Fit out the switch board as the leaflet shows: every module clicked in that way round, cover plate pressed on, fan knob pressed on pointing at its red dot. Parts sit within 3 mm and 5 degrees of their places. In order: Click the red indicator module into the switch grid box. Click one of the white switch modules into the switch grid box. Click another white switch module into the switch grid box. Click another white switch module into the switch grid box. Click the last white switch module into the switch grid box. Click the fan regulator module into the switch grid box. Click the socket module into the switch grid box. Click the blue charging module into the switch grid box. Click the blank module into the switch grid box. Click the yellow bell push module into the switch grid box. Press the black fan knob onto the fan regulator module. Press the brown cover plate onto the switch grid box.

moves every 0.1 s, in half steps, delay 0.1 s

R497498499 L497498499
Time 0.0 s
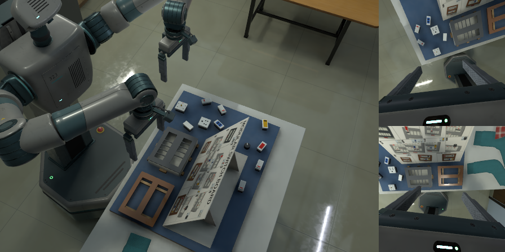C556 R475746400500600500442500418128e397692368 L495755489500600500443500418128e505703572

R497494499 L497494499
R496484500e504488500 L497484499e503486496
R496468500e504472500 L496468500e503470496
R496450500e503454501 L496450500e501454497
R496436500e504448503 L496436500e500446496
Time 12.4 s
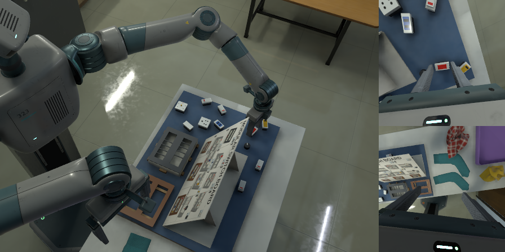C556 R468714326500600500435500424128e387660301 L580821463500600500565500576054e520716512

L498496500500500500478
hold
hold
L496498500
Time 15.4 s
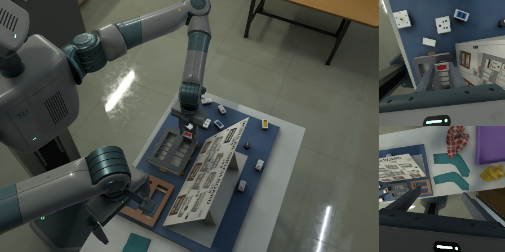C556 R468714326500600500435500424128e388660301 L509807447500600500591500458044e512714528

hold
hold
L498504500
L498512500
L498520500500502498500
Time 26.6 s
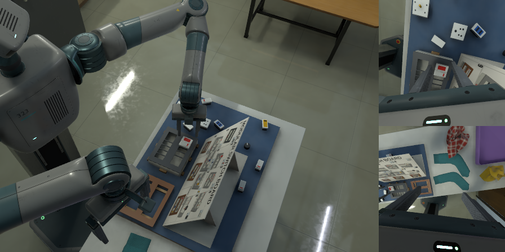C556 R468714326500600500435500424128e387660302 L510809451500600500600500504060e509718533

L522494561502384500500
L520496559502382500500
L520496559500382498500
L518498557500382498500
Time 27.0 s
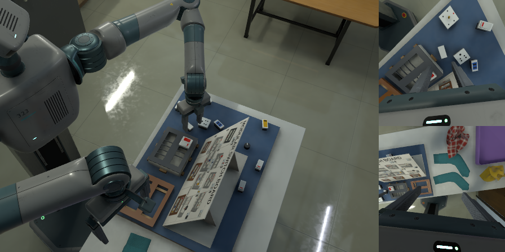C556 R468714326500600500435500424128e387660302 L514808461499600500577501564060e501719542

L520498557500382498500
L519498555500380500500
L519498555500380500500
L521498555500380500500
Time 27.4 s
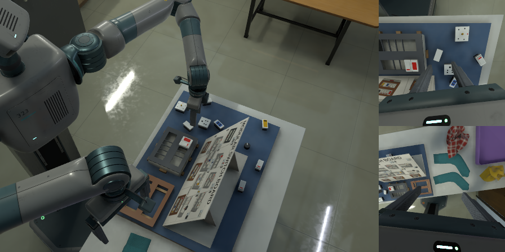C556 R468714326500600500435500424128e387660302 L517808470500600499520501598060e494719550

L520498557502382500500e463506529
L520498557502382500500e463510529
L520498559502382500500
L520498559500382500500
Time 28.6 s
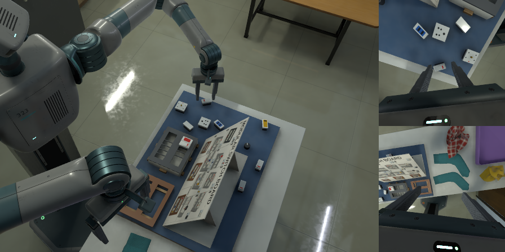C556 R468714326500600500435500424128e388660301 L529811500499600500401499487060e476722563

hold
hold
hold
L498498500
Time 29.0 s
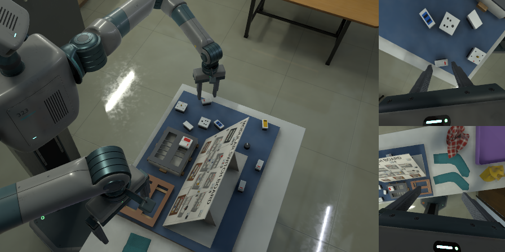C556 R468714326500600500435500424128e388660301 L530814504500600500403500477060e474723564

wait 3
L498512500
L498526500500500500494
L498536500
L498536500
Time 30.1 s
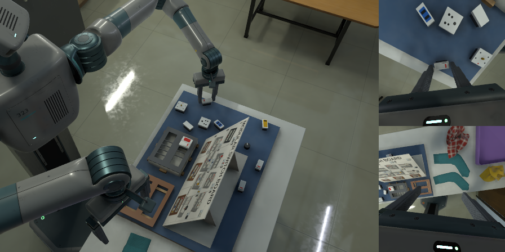C556 R468714326500600500435500424128e388660301 L530821504500600500403500477054e477722563

hold
hold
hold
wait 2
L496480498
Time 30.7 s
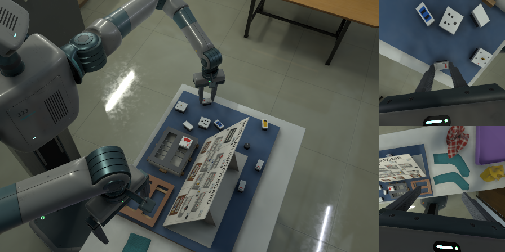C556 R468714326500600500435500424128e388660301 L530821504500600500403500477044e477722563

L496462496500504500500
L492442488500524500500
L489432480500548500500
L483432466500572500500e504498498
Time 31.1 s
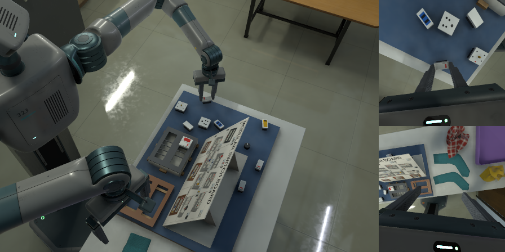C556 R468714326500600500435500424128e388660301 L530816503500600500401500483044e476722564

L479436453502590500500e516498490
L474450443502600500500e526500483
L472460437500606500500e533494479
L472472435500608500500e537494475
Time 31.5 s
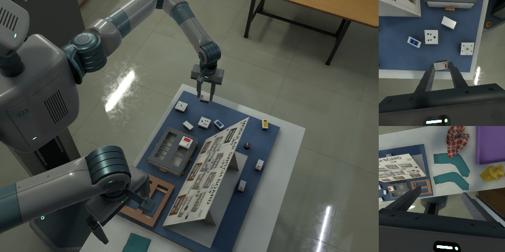C556 R468714326500600500435500424128e388660301 L527806496500600500405500532044e477722563

L470480435500610500500e539494473
L472486435500612500500e541494473
L472492437500612502500
L472494437500612502500
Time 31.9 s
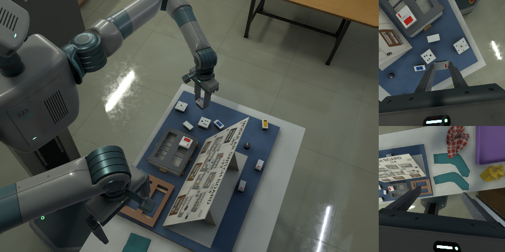C556 R468714326500600500435500424128e388660301 L523803485500600500442500581044e482721559

L472496439500612502500
L472496439498612500500
L472498439498612500500
L472498439498612500500
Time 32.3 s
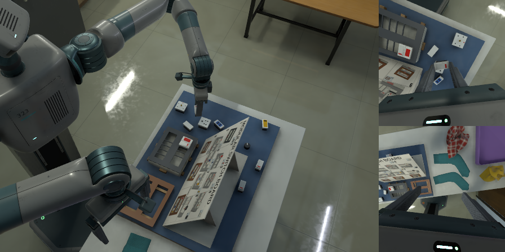C556 R468714326500600500435500424128e388660302 L519803475500600501501499600044e490719554

L472498439498612500500
L472498437498612500500
L472498437498612500500
L472498437500610500500
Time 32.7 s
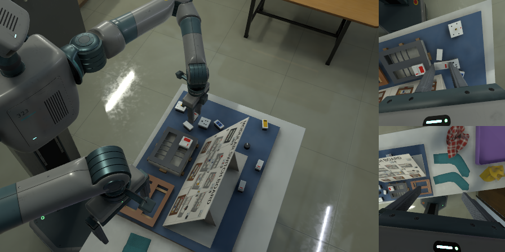C556 R468714326500600500435500424128e388660302 L515803465500600500560500580044e496718548

Re502502500 L472498435500610500500e552490439
L472498433500610500500
L470498431500610500500
L468500429500608500500
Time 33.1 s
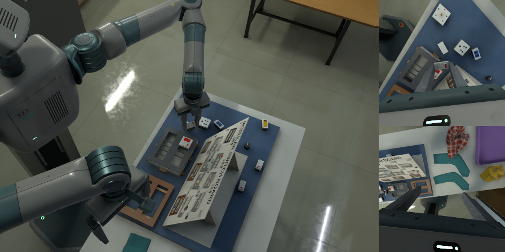C556 R468714326500600500435500424128e387660302 L511803455500600500595500530044e505718539

L466502425500604500500
L466506423498594500500e554494411
L466512425498578500500e550496411
L472520439498552500500e540500421
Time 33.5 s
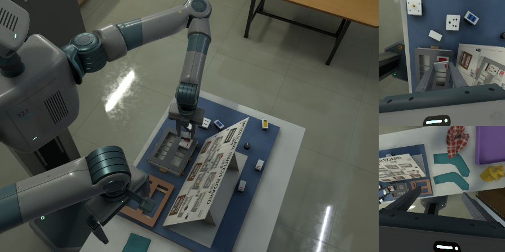C556 R468714326500600500435500424128e387660302 L506804443500600500597500474044e513717526

L477524453
L485518474
hold
L496502496500500500500
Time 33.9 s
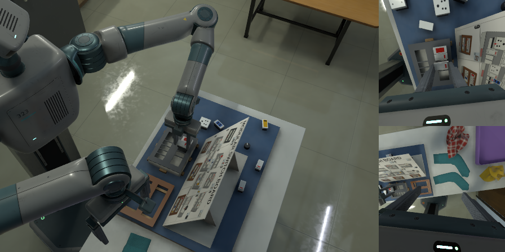C556 R468714326500600500435500424128e388660302 L503808435500600500591500458044e519717516

hold
hold
hold
hold
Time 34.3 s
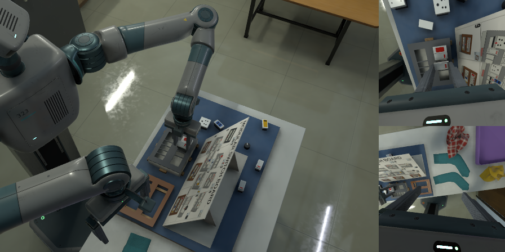C556 R468714326500600500435500424128e387659302 L503808435500600500591500458044e519717515

L498504500
L498512500
L498520500
L498524500
L498526500
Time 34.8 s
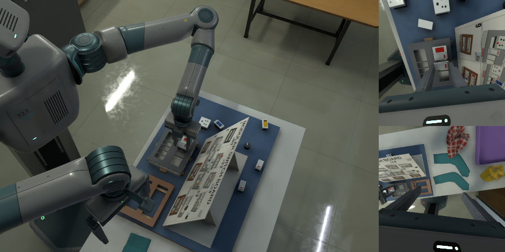C556 R468714326500600500435500424128e387660302 L503810435500600500591500458044e519718515

L498526500
L498526500
L496526500
L496524500
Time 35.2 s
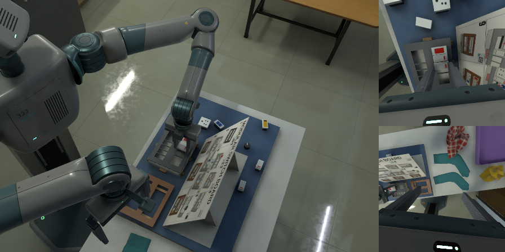C556 R468714326500600500435500424128e387660302 L503814435500600500591500458044e519720514

L498518500
L498512500
hold
L498504500
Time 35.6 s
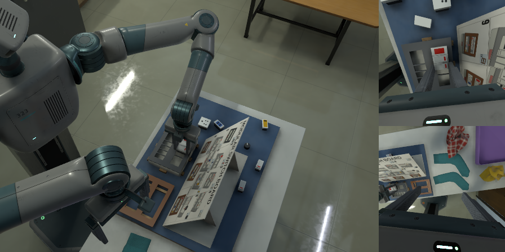C556 R468714326500600500435500424128e388659302 L503816435500600500591500458044e520721513

L498500500
L498498500
hold
hold
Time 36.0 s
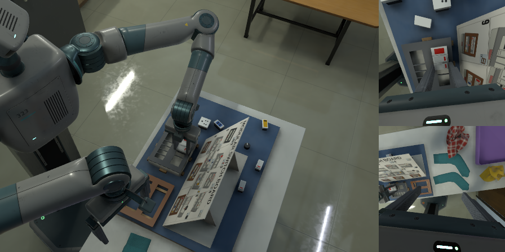C556 R468714326500600500435500424128e388660302 L503816435500600500591500458044e520721513

L498498500500500500516
hold
hold
hold
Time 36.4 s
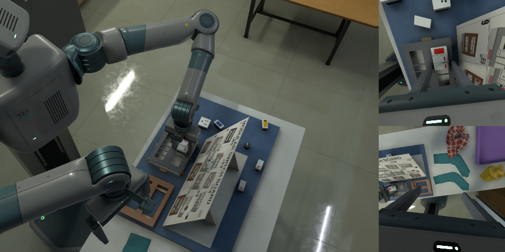C556 R468714326500600500435500424128e388660302 L503817435500600500591500458060e520721513

L496494500
L496480500
L498458498
L508428492498504500500e500468506
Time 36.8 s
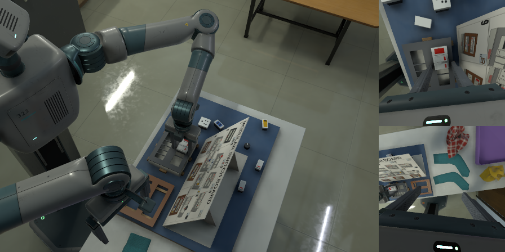C556 R468714326500600500435500424128e387660302 L503815435500600500591500458060e520721513

Re506504500 L520400485498510500500e498454506
L537380473496520502500
L547372461496528504500
L559370454494536506500
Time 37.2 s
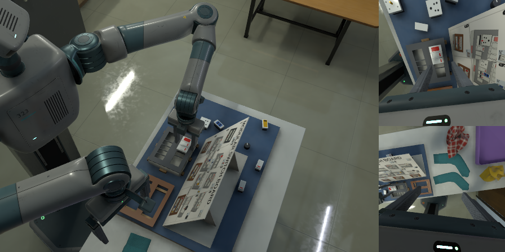C556 R468714326500600500435500424128e388660302 L507800432499600498588500452060e519714515

L563374448494540506500
L567376446492544506500
L569380446492546506500e511454458
L572384444492548508500
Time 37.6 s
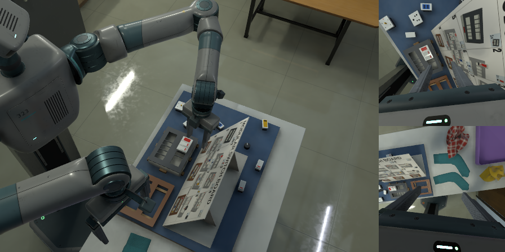C556 R468714326500600500435500424128e388660302 L518780424495600495575500434060e520708513

L576390442492550508500
L582398440494552508500
L588408440494554510500
L596422437494554510500
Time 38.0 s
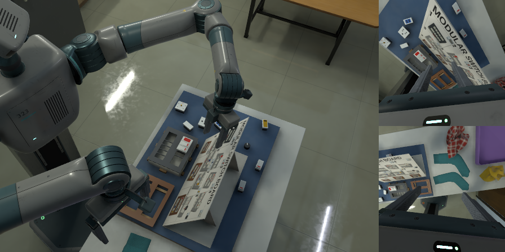C556 R468714326500600500435500424128e387660302 L531762415488599493554501416060e522701505

L602440435494552510500e521476383
L608466435496552510500
L610494435498552510500
L602536443498552510500
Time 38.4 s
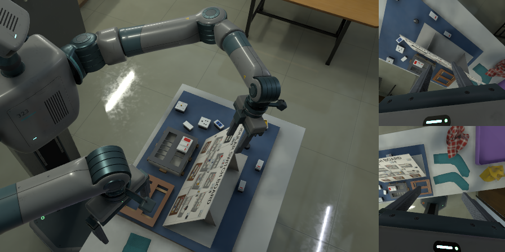C556 R468714326500600500435500424128e387659302 L548753405479598495526500404060e525697488

L587574450498552508500
L563610468500550508500
L538632483500548506500
L516644496502546506500
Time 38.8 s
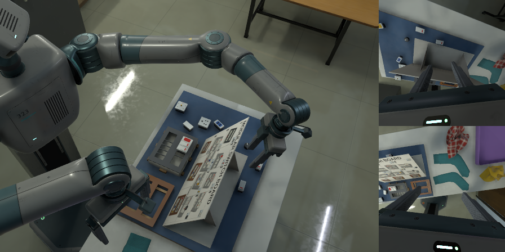C556 R468714326500600500435500424128e387659302 L562764397472596500498500400060e527702465

L502650502502544506500
L496654508502540506500
L492652508502536506500
L488646508502526504500
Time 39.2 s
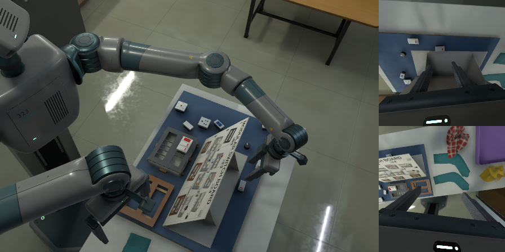C556 R468714326500600500435500424128e387659302 L564789397468594508474500404060e527715455

L486632508
L486604506
L490574506500502498500
L492542504
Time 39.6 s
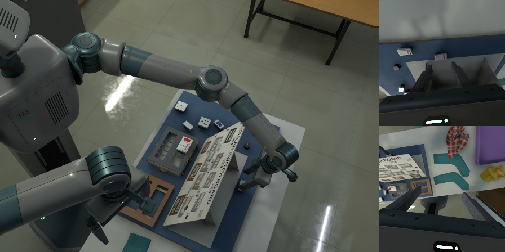C556 R468714326500600500435500424128e387659302 L562810398467594512465500406060e525727450

hold
hold
hold
hold
L496512502
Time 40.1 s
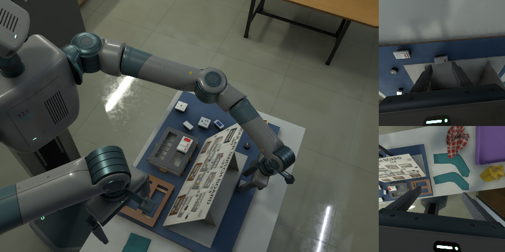C556 R468714326500600500435500424128e387659302 L562814398468594512465500406060e525730450

L496526502500498500494e493514480
L494538502
L496536500
L496526500
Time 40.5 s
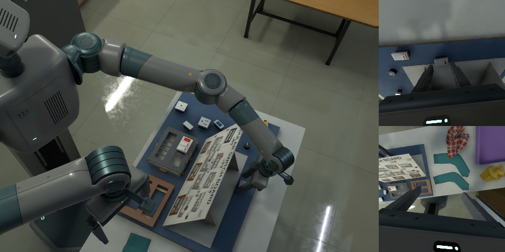C556 R468714326500600500435500424128e387659302 L562817398468594512466500406054e525732449

hold
L496502502
L496498502500500498478
hold
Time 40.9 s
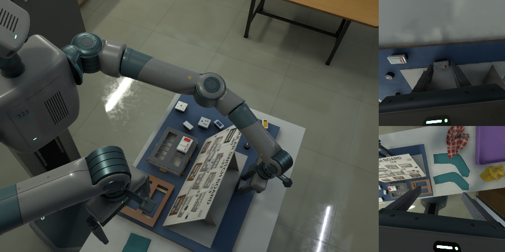C556 R468714326500600500435500424128e387659302 L562821398468594512466500406054e524734448

hold
hold
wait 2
L498478500
L498456500
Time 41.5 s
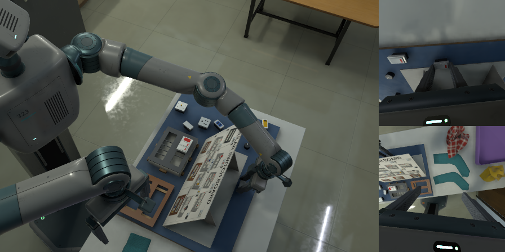C556 R468714326500600500435500424128e387659302 L562821398468594512466500406044e524733448

L502418498500498500500
L506388496500496500500
L506362494500486502500
L506348494500476502500
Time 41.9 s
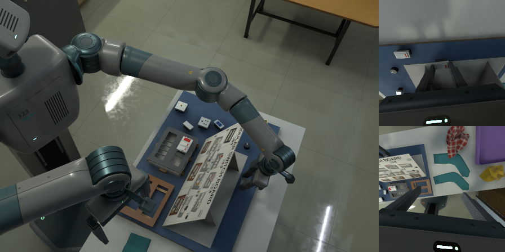C556 R468714326500600500435500424128e387659302 L562811398468594511466500406044e525728450

L502340494500468502500
L498338496500462500500
L494338498500458500500
L490340500500454500500e501422526
